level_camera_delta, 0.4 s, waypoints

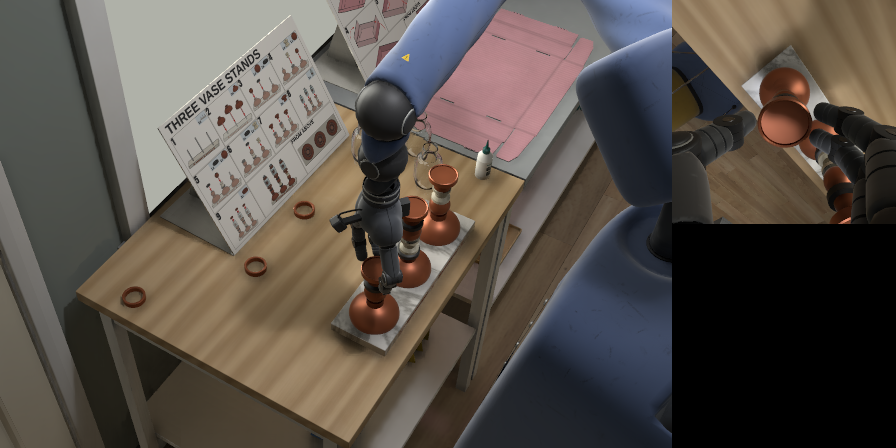R 80 1238 1019, 1 100 0, -30 0 95, 58, tips 0 -41 177, 15 40 178, -15 39 178. Base. Camera 1399, 0 74 67, 100 -1 0

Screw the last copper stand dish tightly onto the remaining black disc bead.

R501500500500455500501t500500500m500500500 B500500500
